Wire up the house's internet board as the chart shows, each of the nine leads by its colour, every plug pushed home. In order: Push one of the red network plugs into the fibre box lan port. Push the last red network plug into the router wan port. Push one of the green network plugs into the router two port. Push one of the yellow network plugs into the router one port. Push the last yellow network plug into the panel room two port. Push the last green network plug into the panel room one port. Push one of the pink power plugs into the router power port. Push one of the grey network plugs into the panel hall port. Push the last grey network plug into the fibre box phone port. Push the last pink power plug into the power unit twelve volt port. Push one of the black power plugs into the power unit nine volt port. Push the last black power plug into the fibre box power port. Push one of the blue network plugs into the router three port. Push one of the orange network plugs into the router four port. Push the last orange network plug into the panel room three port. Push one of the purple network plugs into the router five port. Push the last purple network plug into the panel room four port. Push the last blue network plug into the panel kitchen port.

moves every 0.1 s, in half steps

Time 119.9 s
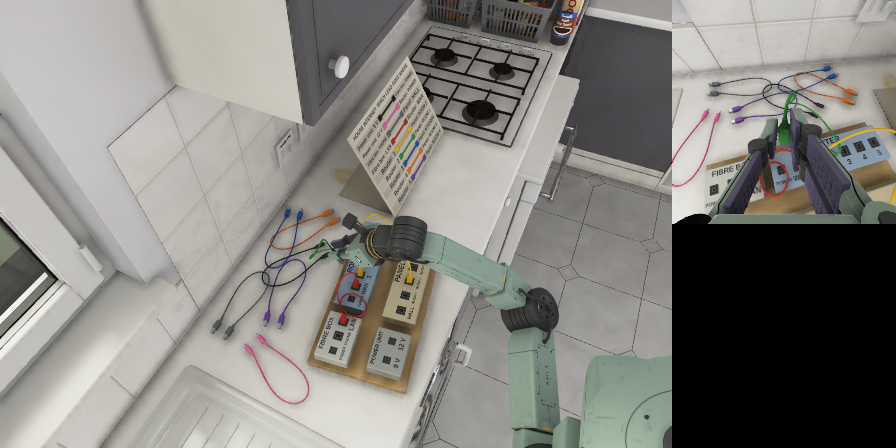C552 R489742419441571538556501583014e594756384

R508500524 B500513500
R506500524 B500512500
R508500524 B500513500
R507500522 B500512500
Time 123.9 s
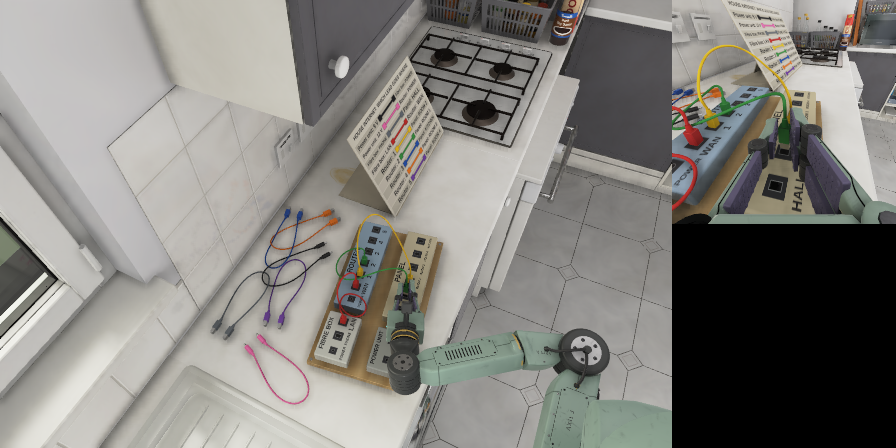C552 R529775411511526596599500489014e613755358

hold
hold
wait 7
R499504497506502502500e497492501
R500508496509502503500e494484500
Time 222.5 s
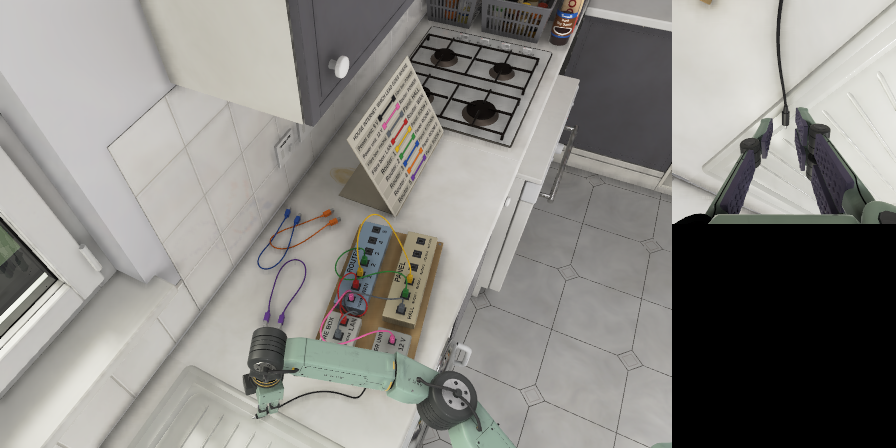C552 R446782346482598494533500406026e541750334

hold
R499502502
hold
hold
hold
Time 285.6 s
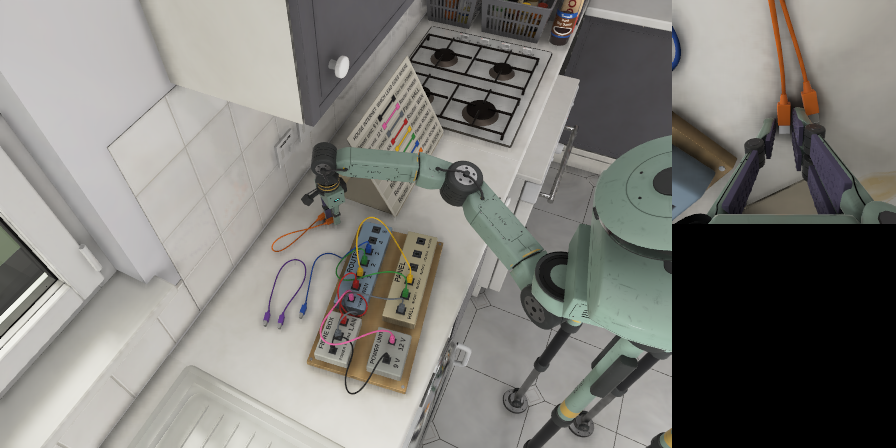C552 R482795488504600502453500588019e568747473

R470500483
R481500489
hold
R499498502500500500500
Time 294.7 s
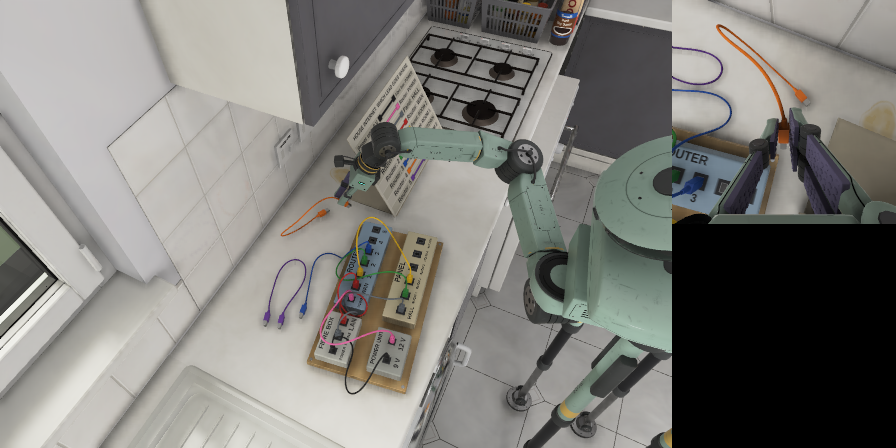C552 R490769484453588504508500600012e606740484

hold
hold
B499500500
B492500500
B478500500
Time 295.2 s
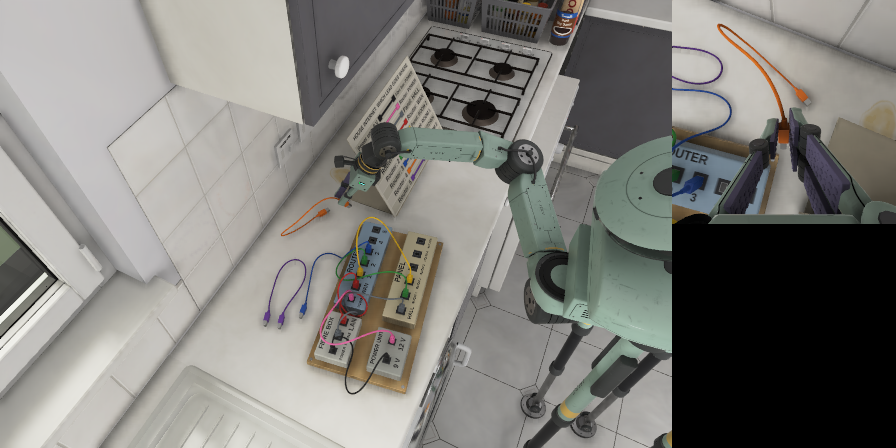C552 R491769484454589504508500600012e607740483

B462500500
B450499500
B448499500
B453499500
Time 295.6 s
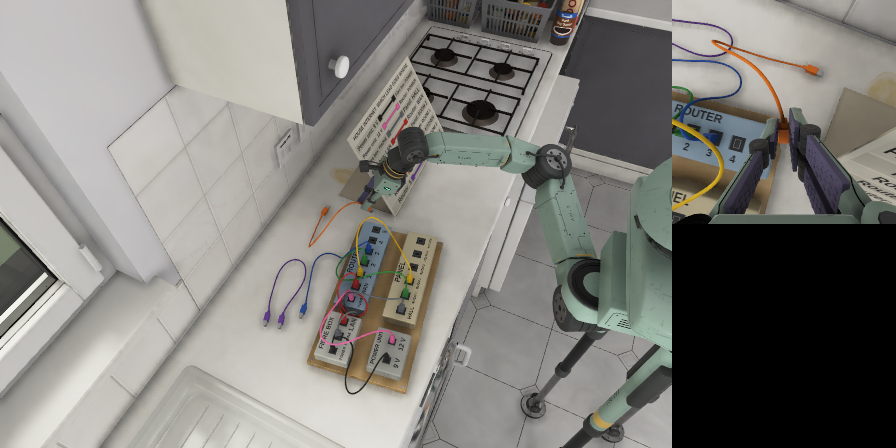C552 R509768478453588504508500600012e624740477

B462500500
B479500500
hold
hold
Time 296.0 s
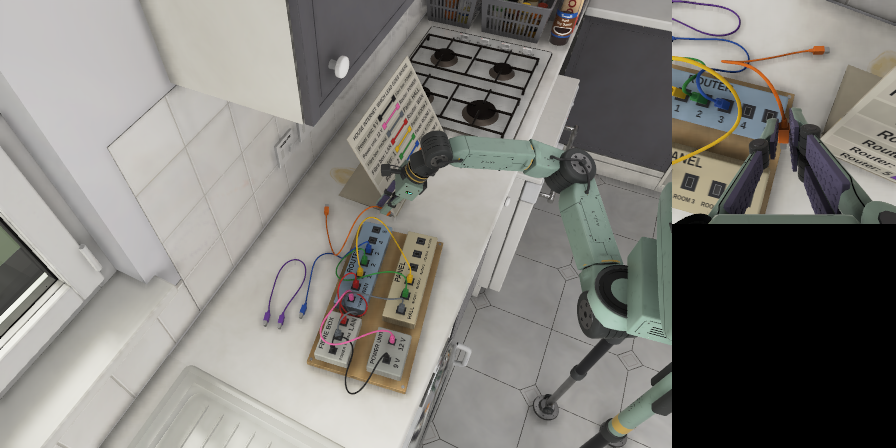C552 R520768474453588504508500600012e635740474

hold
hold
hold
hold
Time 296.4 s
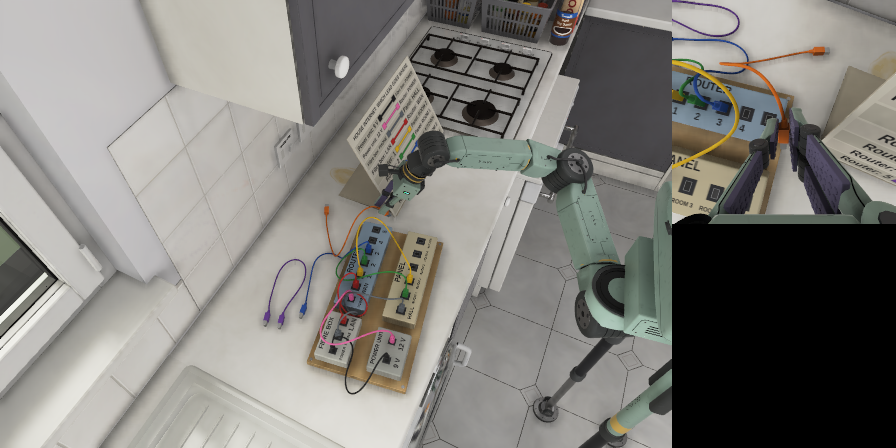C552 R519769474453588504508500600012e634740474

hold
hold
R500502500503504514500
R501506498504510529500
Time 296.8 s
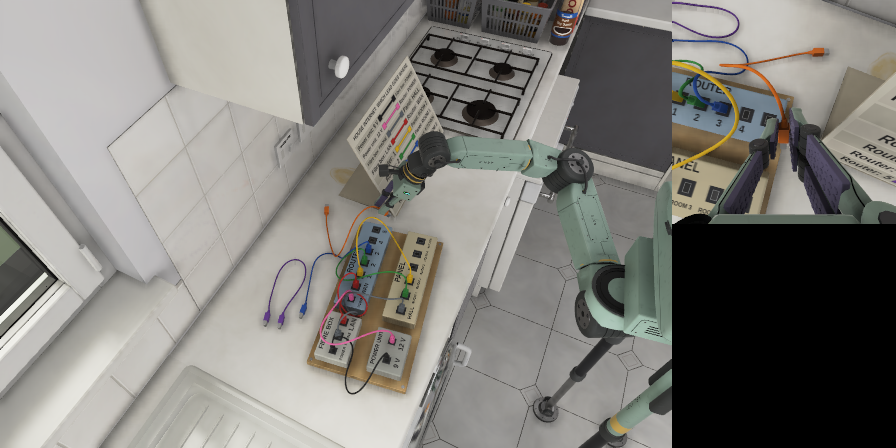C552 R518769474450587505509499600012e635741474

R503508497506512536500
R503506497505510538500
R501508496506510536500
R501508496504510536500
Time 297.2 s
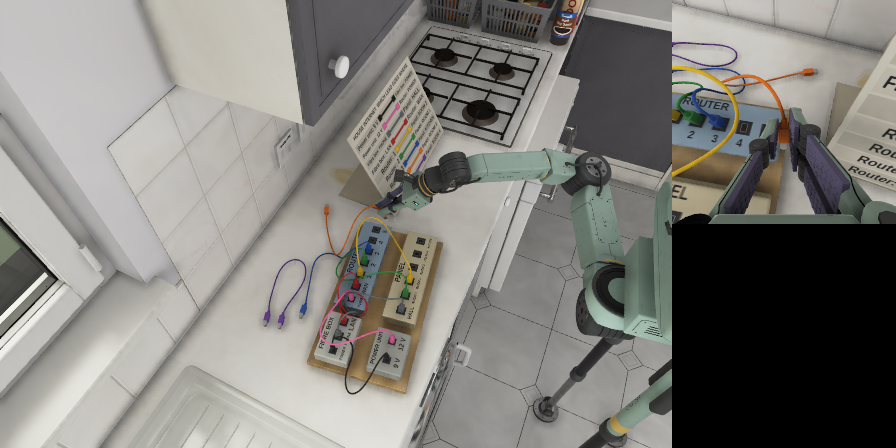C552 R519771474430570514518498598012e649747476

R501508496504510536500
R501510496506512536500
R498512493508510537500
R497510486510510536500
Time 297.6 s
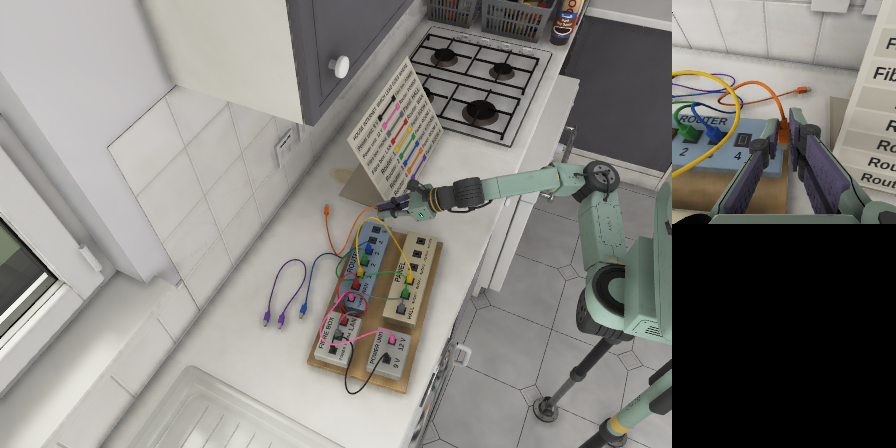C552 R519772472416549523526499597012e658758477

R492514476513510535500
R487512461514508533500
R481512448509506521500
R481508448504502508500
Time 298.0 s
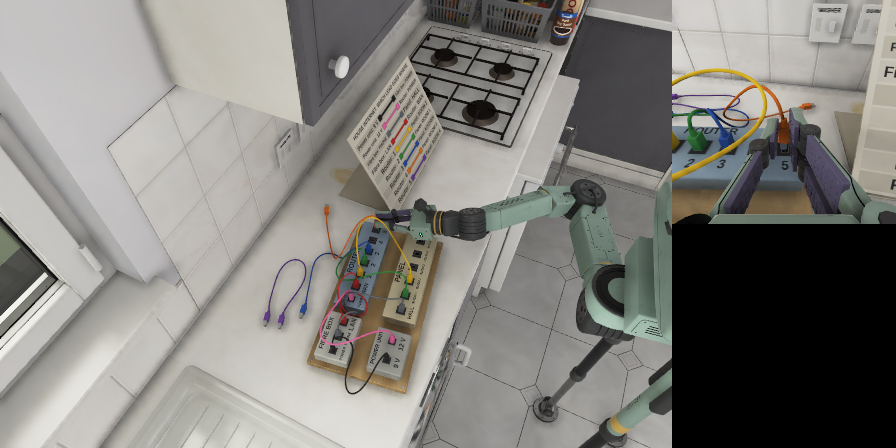C552 R517775465409528531531498595012e655776478

R484506458501500503500
R491504473
R495502485
hold
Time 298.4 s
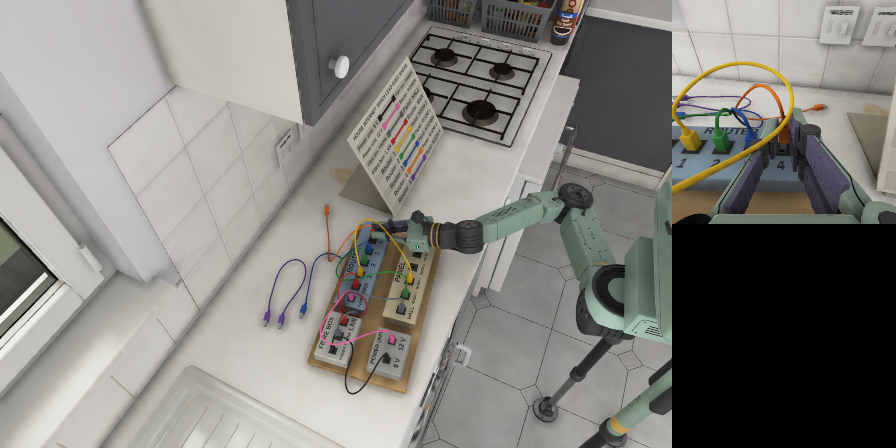C552 R514776458409527531531497595012e649779479

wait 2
R500500500
R501500498498500499500
R501506498e500494500
R500512500
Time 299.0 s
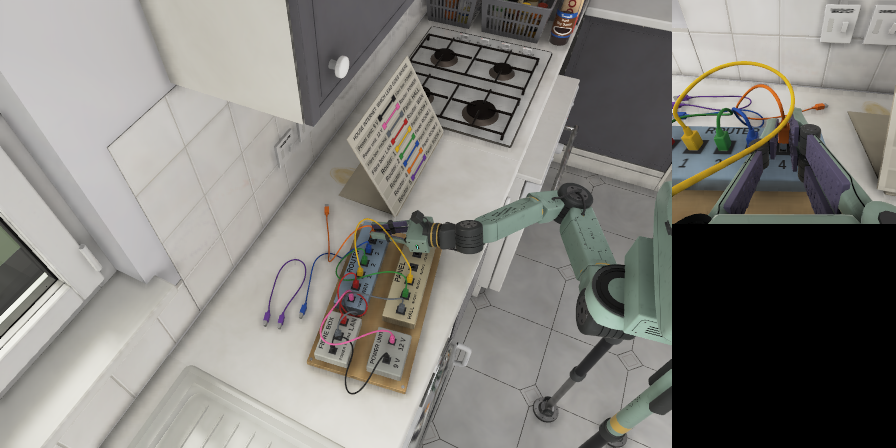C552 R514776458409528531531498595012e649779479

R499518502501500498500
R499520502500500496500
R499526502498500493500
R497528501496500492500
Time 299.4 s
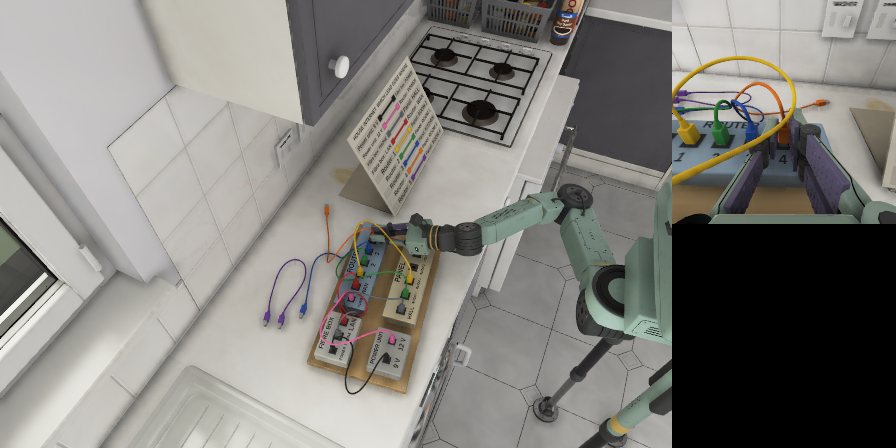C552 R514779458409528530531498595012e649780479

R499526502
hold
hold
hold
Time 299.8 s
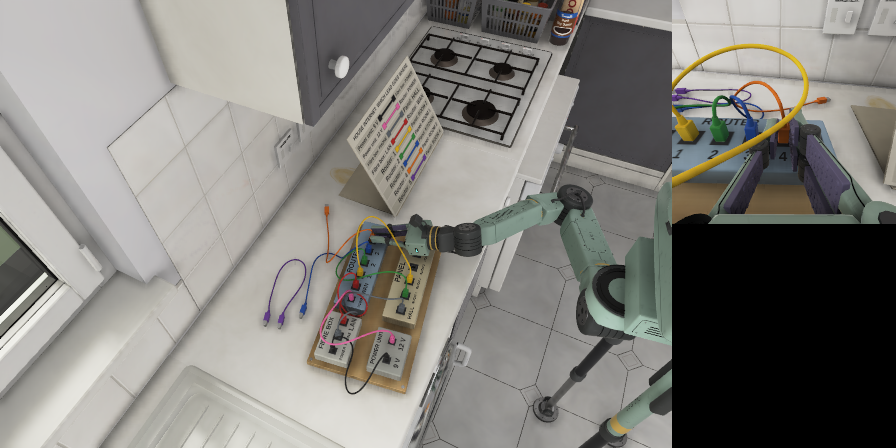C552 R514780458409529530531498595012e649781478

hold
hold
hold
hold
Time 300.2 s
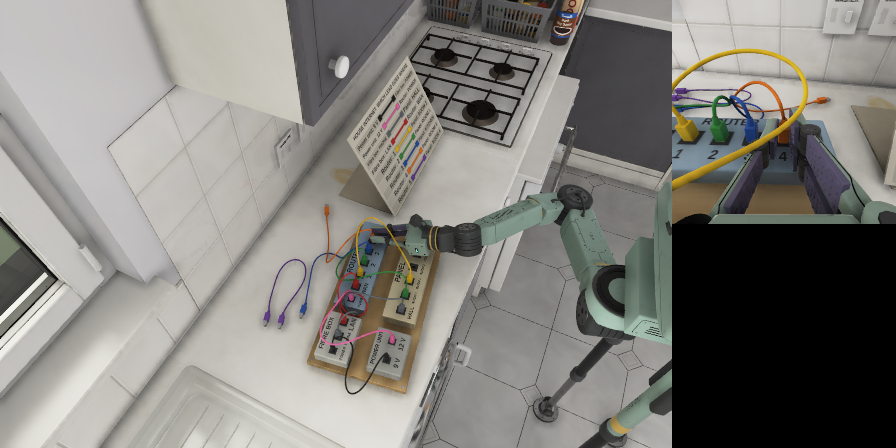C552 R514780458409529530531498595012e649781478

hold
hold
R499510502500500496500
R500504500501500498514
R502502501500500500500
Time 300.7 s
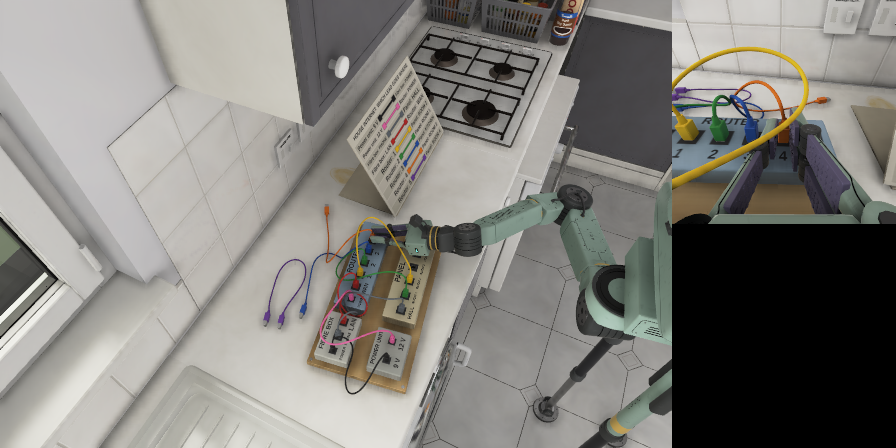C552 R514781458409529530531498595015e649781478

hold
hold
hold
R508498496
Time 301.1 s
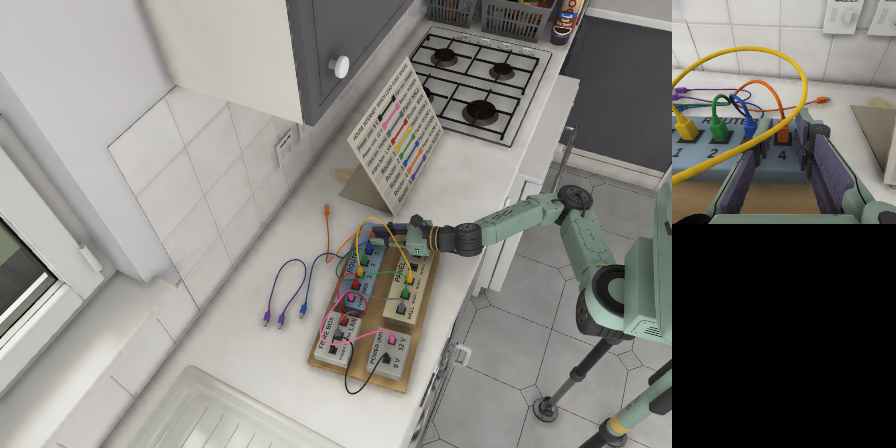C552 R514781458409529530531498595026e649781478

R517496494
R534490495e531490497
R544484503e546482496
R547480530499500497500e562472493
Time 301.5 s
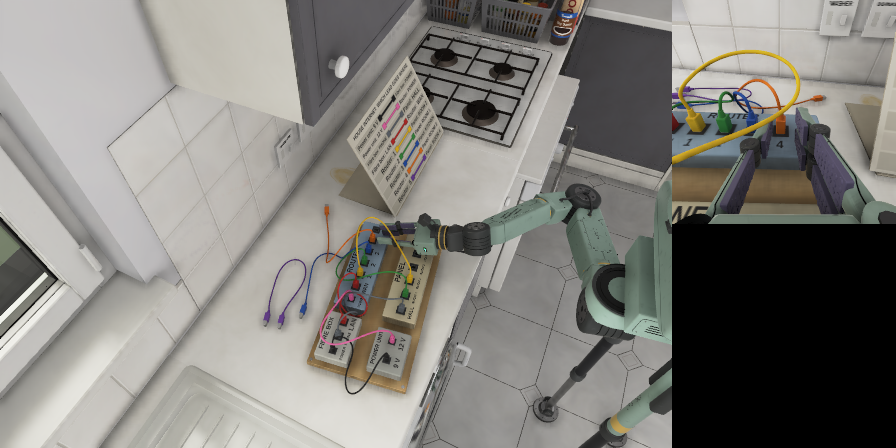C552 R521778457409529530531498595026e656779478

R541482551499498491500e567460491
R524478551501496481500e545418493
R507480534500494470500
R495480524500494464500
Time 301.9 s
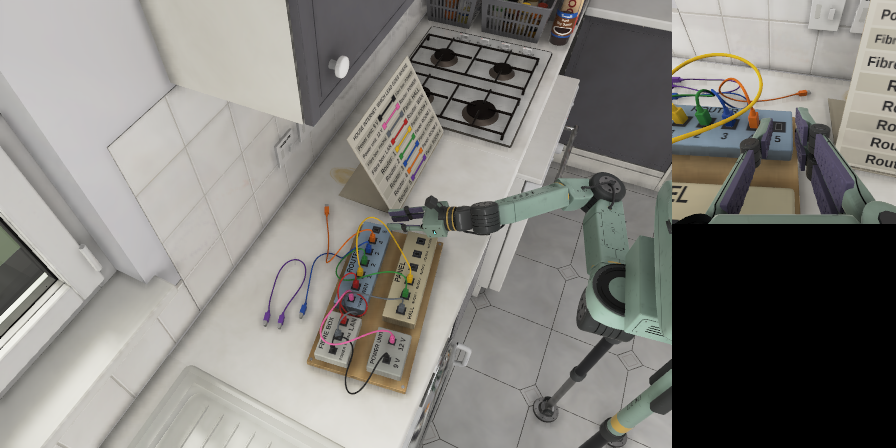C552 R526774467413540528528494596026e665764476

R493480519499494461500
R492482516499494463500
R490482516500494464500
R489484513500494466500
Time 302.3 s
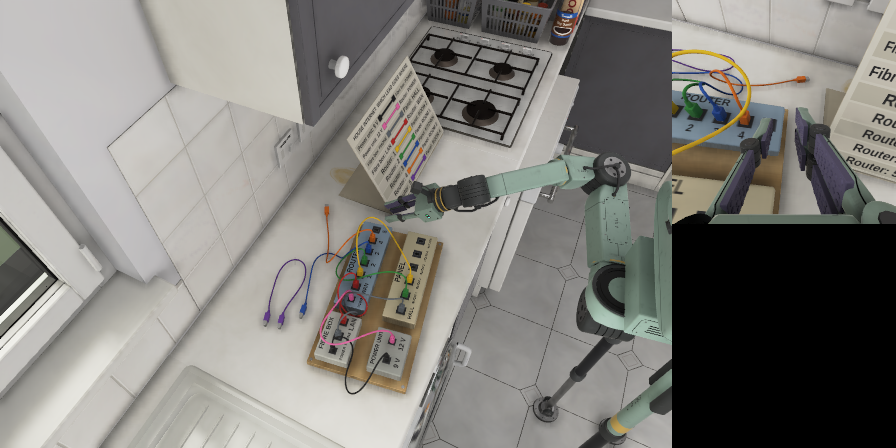C552 R524770471426562524521488597026e658744474

R492486510500494472500
R495492507500496483500
hold
hold
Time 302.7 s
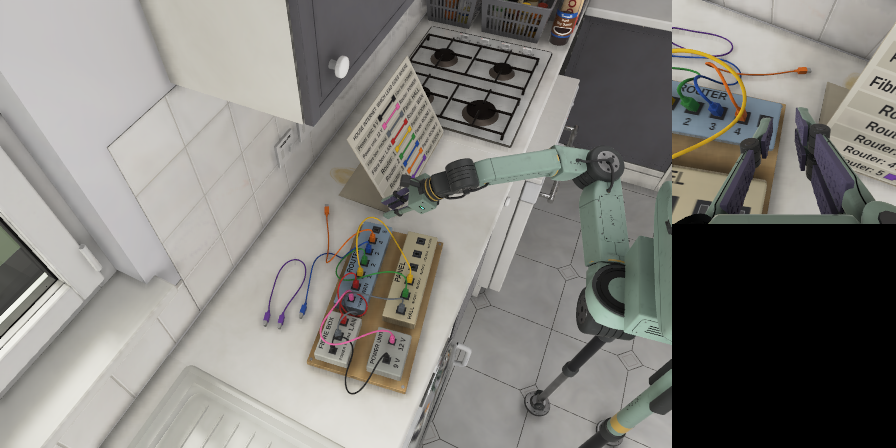C552 R523768472434572522516486598026e652738473

hold
B505500500
B517500500
B533501500
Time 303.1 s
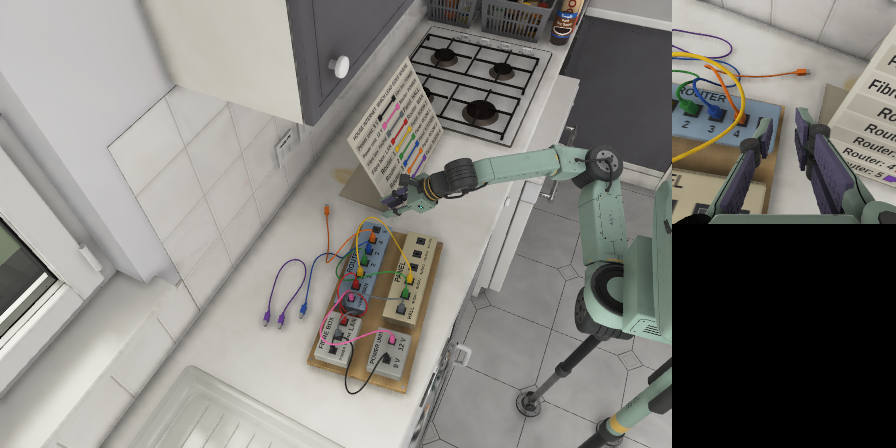C552 R521768473434572522517485597026e649738474

B544501499
R496504500 B546501499
B537500499
B523500500
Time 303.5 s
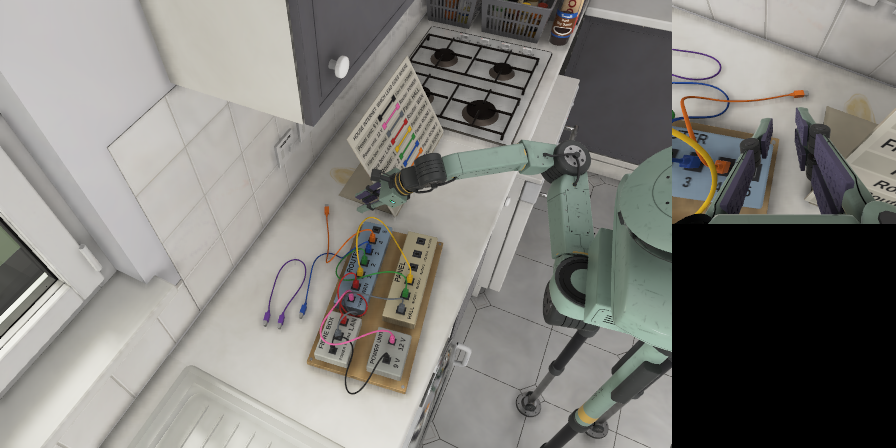C552 R503769479434572522517486597026e632738480

hold
hold
hold
hold
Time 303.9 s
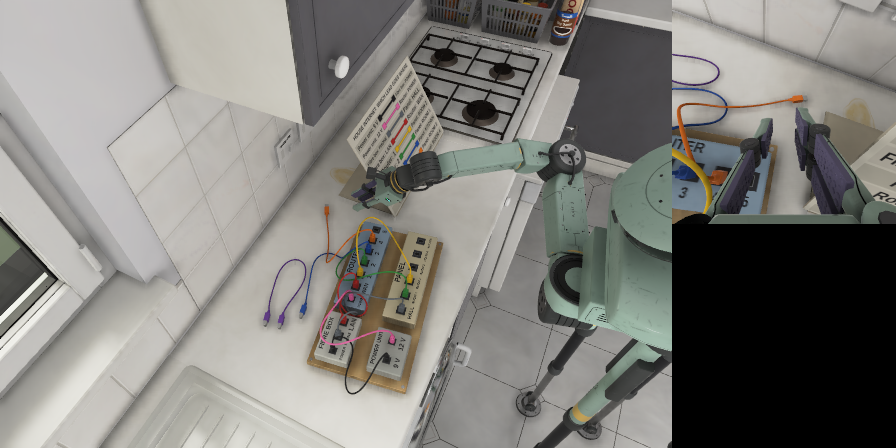C552 R502768479434572522517485597026e631738481

hold
hold
hold
R490500503505488493500
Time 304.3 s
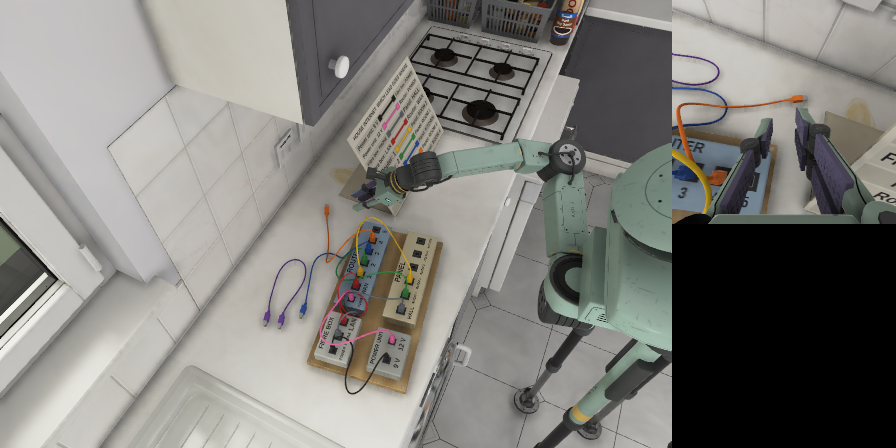C552 R502768479434572522517485597026e631738481

R481500506510476484500
R473502509515464478500
R469502510516458474500
R466504511519456473500
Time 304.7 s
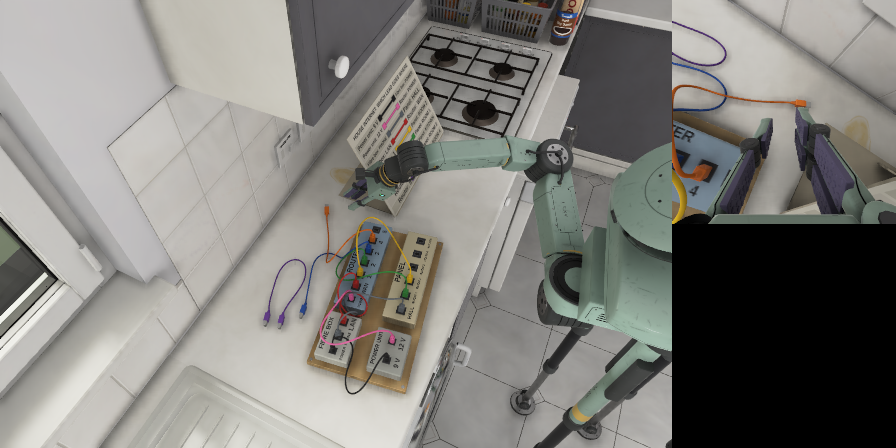C552 R497769481441579514491476597026e621738481

R468504512519456473500
R471506510519456473500
R471508510519456473500
R471508509519456473500
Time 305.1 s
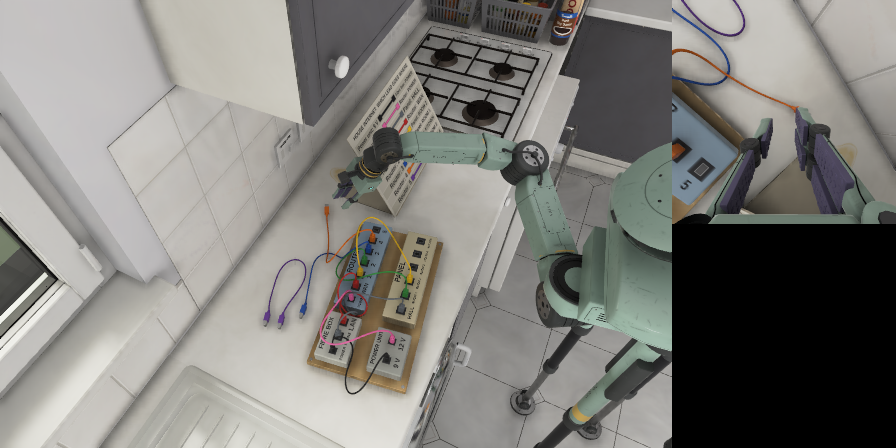C552 R490770484455589508455469584026e606737479

R473510509519456473500
R475510510520456475500
R477514511520456473500
R478514509519454473500
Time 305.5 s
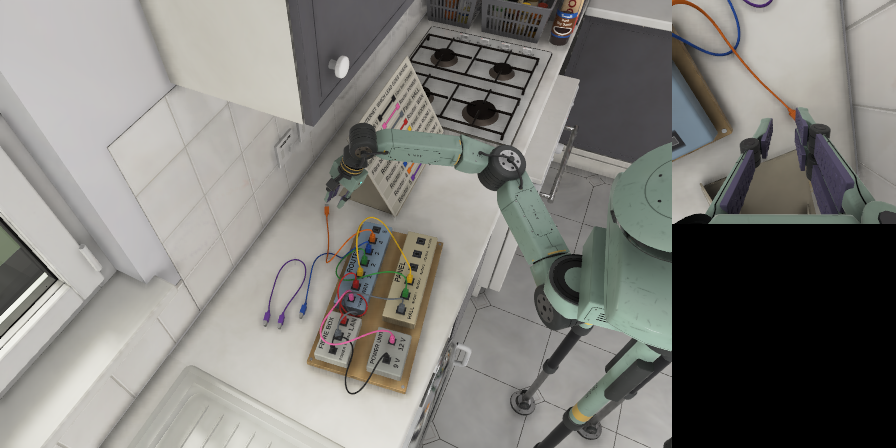C552 R485772486470595508425472560026e590737475

R478518509519454473500
R479522509520456473500
R479522509520458473500
R480524508519456473500
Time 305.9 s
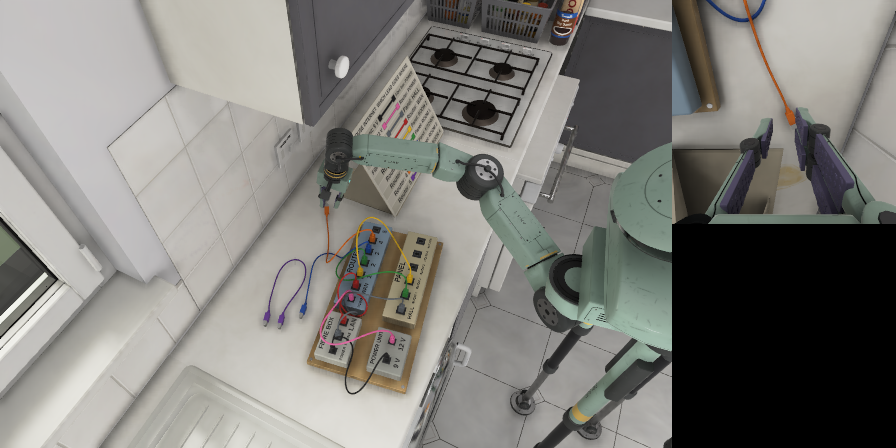C552 R481777488487598514406483529026e576737468

R483526506519456473500
R487526506517462476500
R490520505515470482500
R494512504508482490500
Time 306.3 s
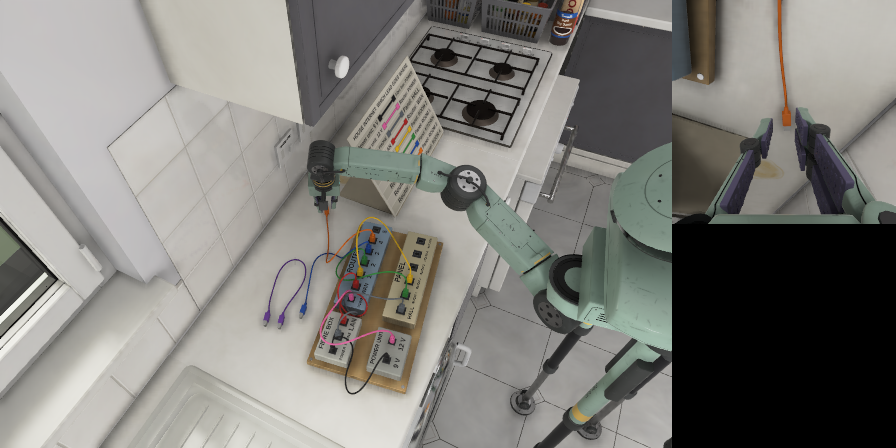C552 R478782489499597523400499500026e566739461

hold
hold
hold
R499514504
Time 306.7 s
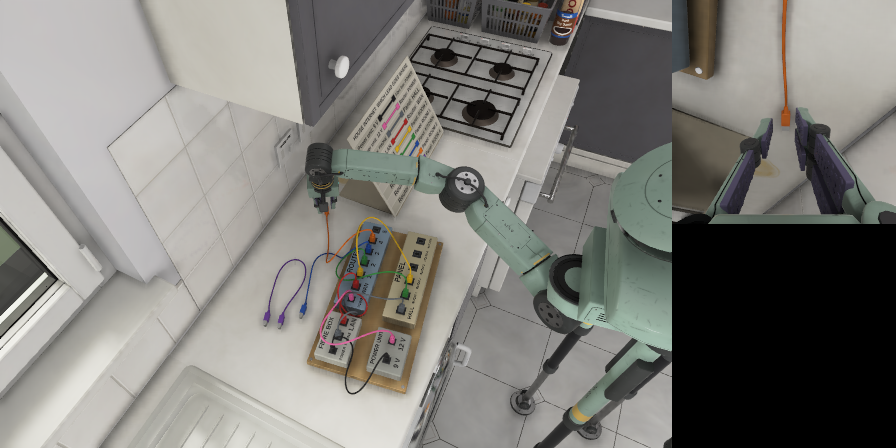C552 R477782490499597524400500497026e565739461

R497530508500502500500
R496544511500504500500
R496546511
R498542510
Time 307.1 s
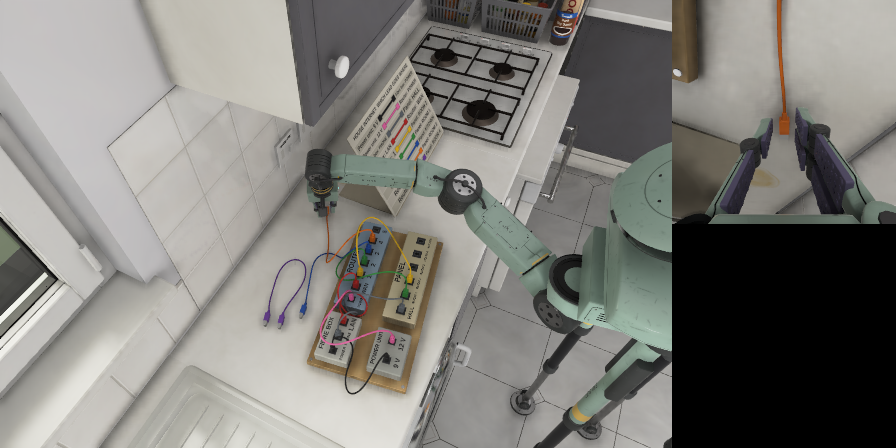C552 R477790491500597524400500499026e565743462

R501530509
R500516504
R499506502
hold
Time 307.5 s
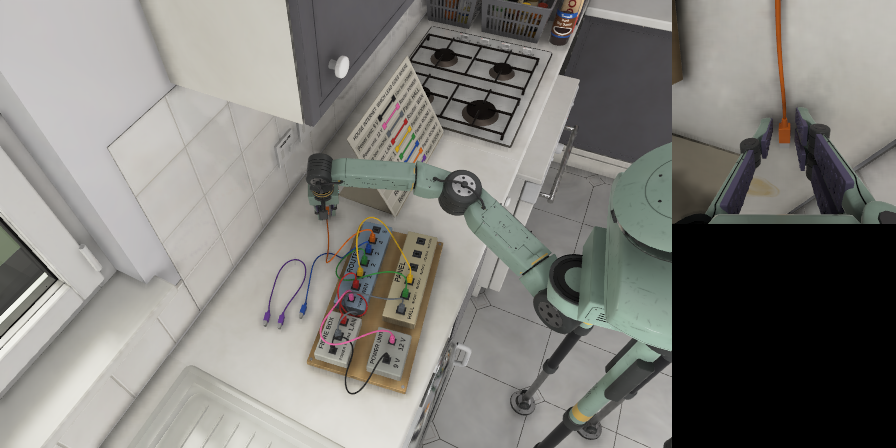C552 R477794493500597524400500499026e565745463

R498502499500500500474
hold
hold
hold
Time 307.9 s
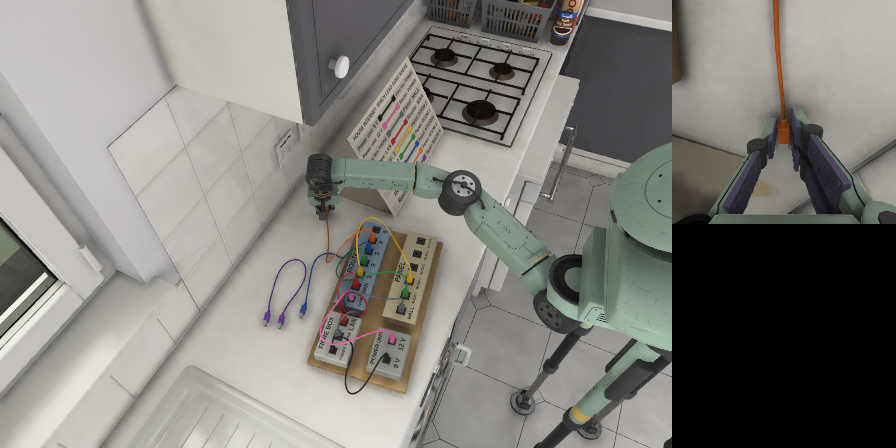C552 R476795493499597524400500499014e565745463

R502500501
hold
hold
hold
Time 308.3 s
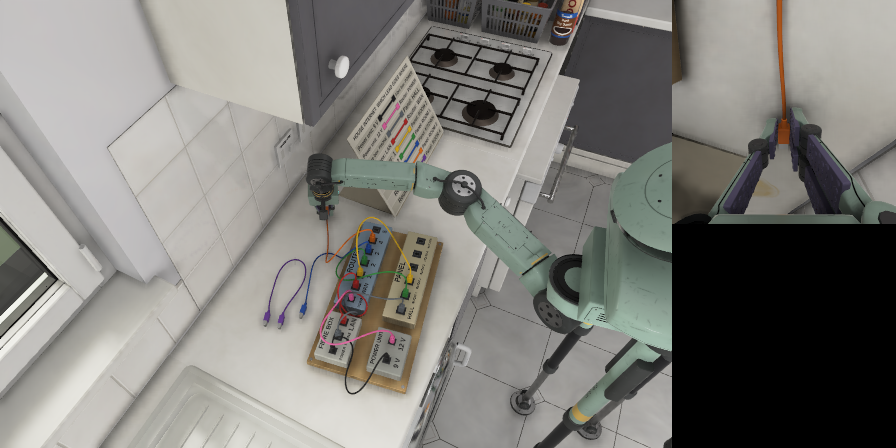C552 R477795493500597524400500499013e566745463

hold
hold
R503484499
R510464497500502500500
R528442487496508500500
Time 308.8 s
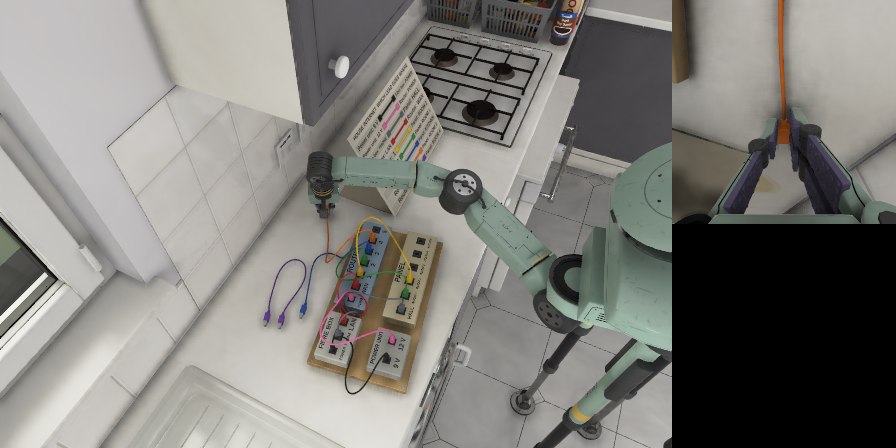C552 R477791492500597524400500499013e566743463

R548432475489518502500
R564438464478530502500
R577448458469540503500
R587458455462536505500
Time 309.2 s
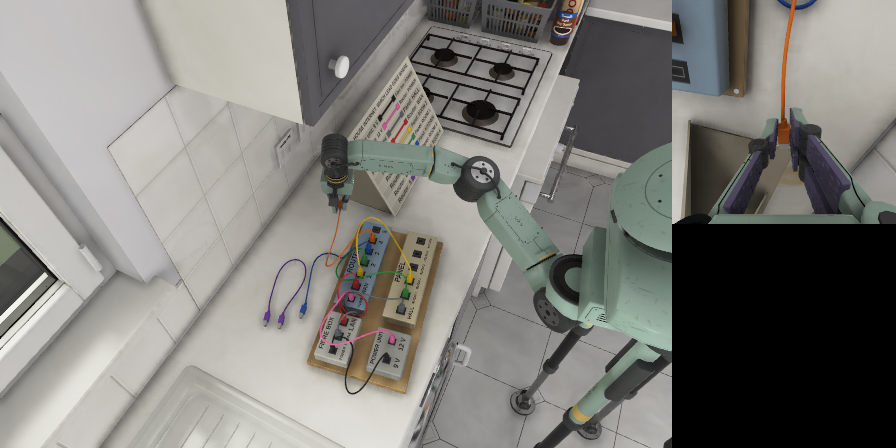C552 R490779485500599511402498519013e577737468

R596462454457528506500
R600466460454514509500
R604470466451506512500
R602476467448500515500
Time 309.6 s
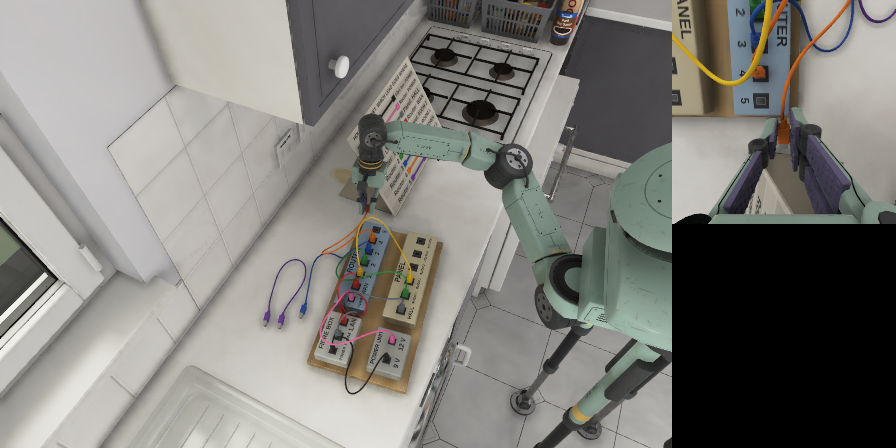C552 R510771477492598481405499532013e600739479

R599480464443500515500
R587488462443500515500
R581494459441498515500
R570500449443498517500
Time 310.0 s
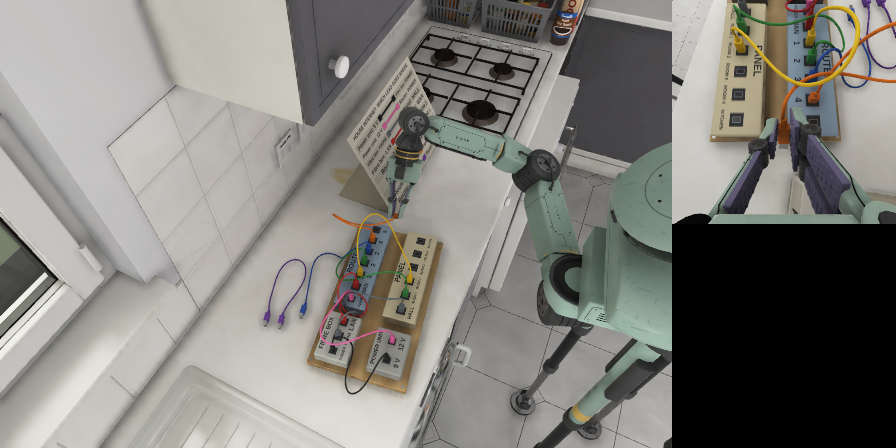C552 R529768468481582445405499532013e622754485

R559504439443498517500
R544508427443498517500e560608499
R532512420443498517500
R515522418447498517500
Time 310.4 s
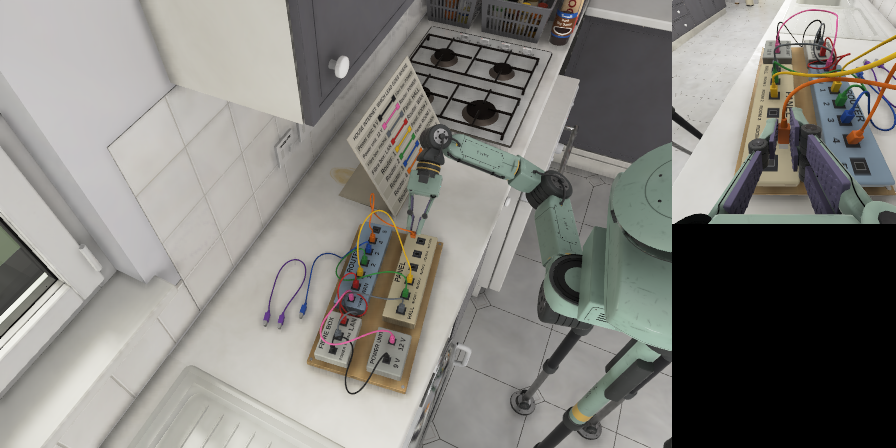C552 R539770454472551419405499532013e635776485

R505528423453500517500
R497526439465500513500
R492520457476500508500
R494512476
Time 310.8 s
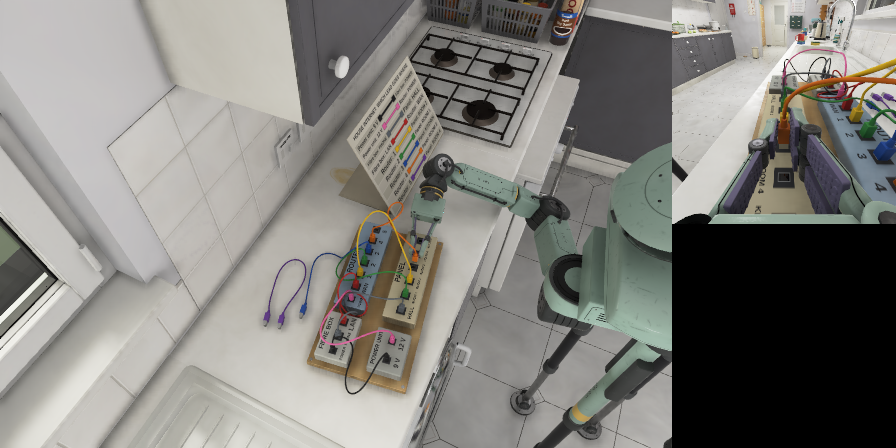C552 R538775441469526409405499532013e638796481

hold
R500500500499500502500
hold
hold
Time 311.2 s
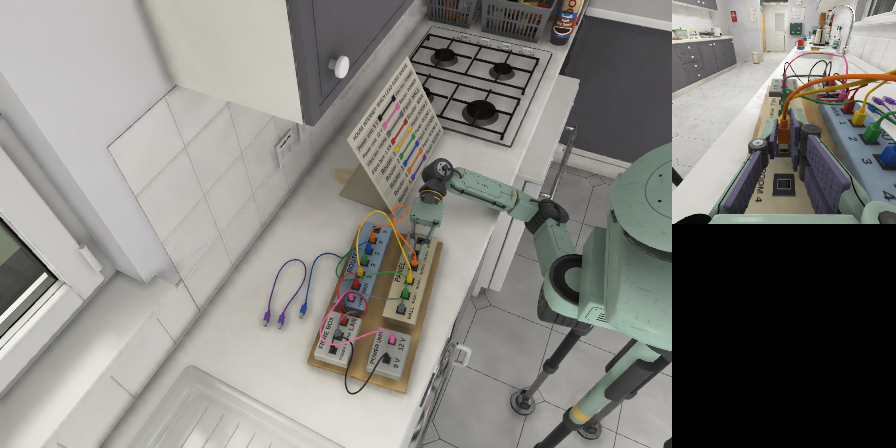C552 R538775440469524408405498532013e638798480

hold
R498502499503500499500
R498504499
R499508497
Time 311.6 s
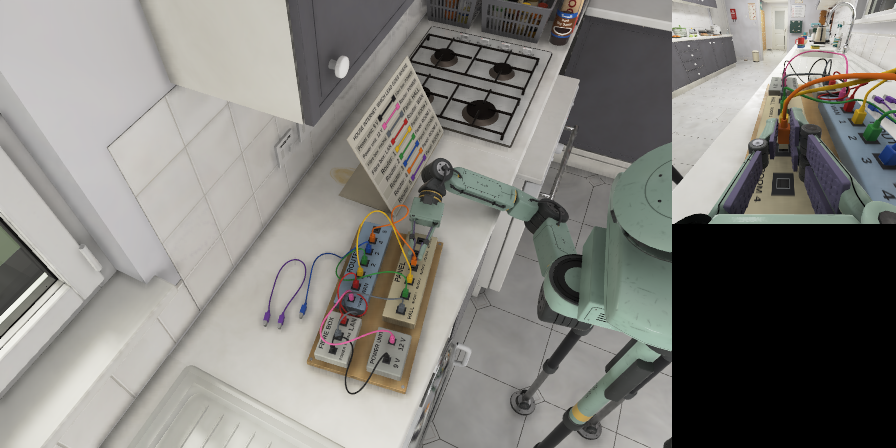C552 R538776440469525408405498532013e638797481

R501514498
R500518500503500499500
R500520500504500500500
R500526500507500498500e506496500
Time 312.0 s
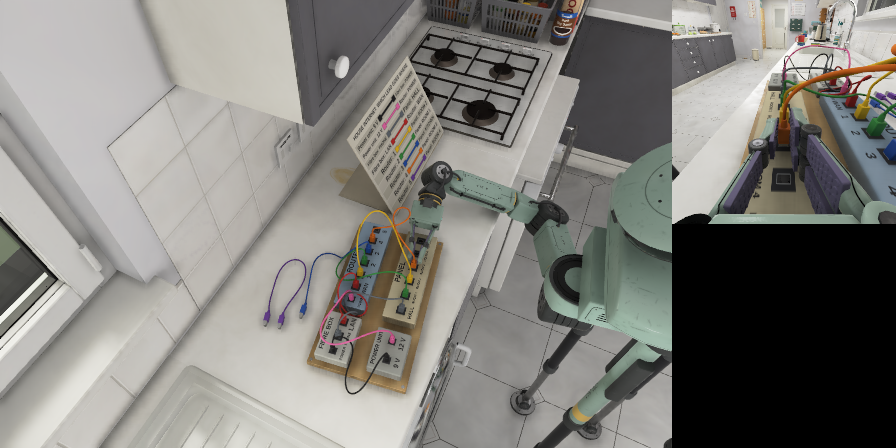C552 R538779439469526409405498532013e638799480

R498526499508500496500
R498524499
hold
hold
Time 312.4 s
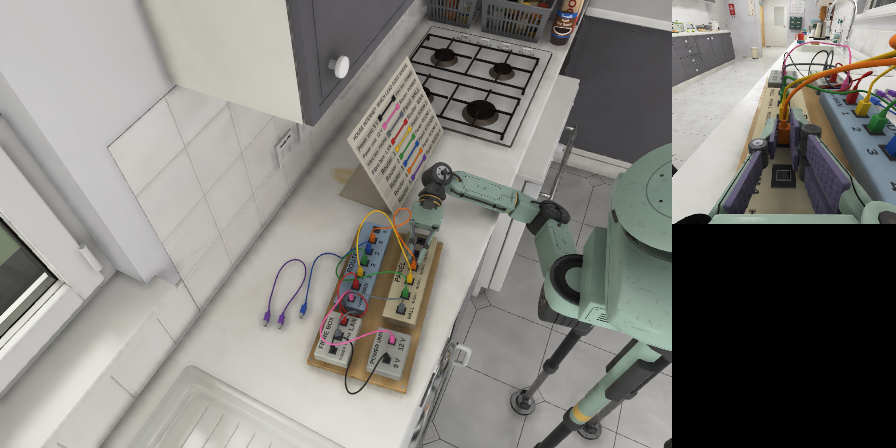C552 R538780439468527409405498532013e639798480

R500510500503500499500
R500504500501500498513
R500502500
hold
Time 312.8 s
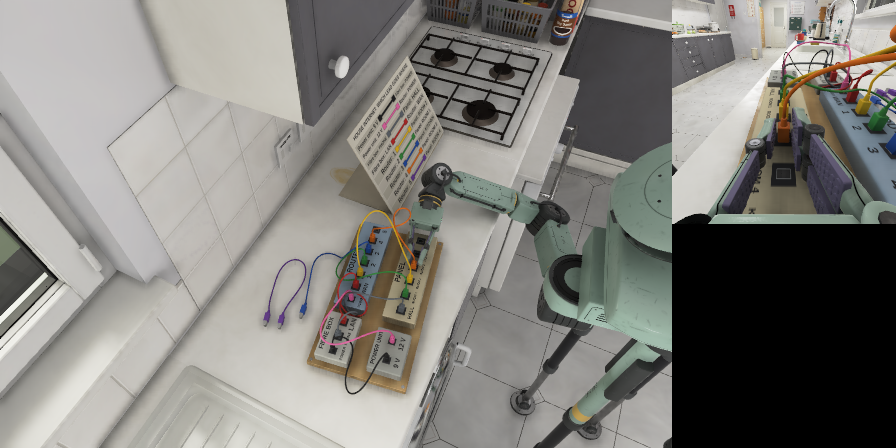C552 R538781440468526409405498532021e639799480

hold
hold
hold
R501498503
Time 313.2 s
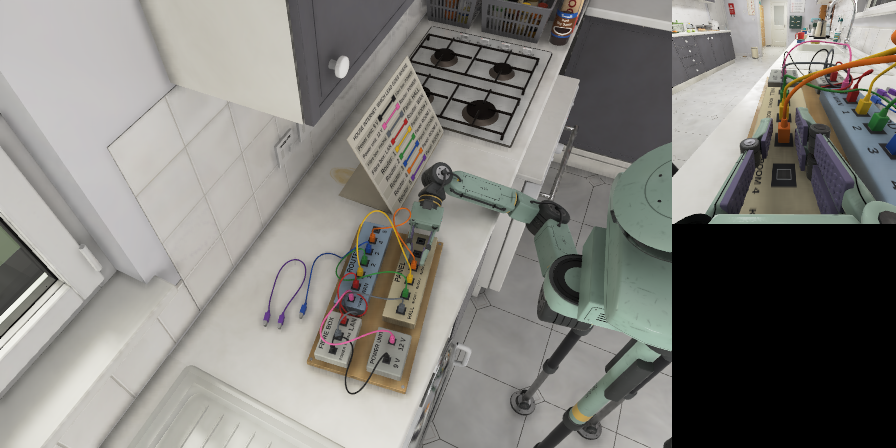C552 R538780439469527409405498532026e639798480

R510490519501504498500
R518478539503512492500
R522452544505524481500
R518426537504536467500e557404508
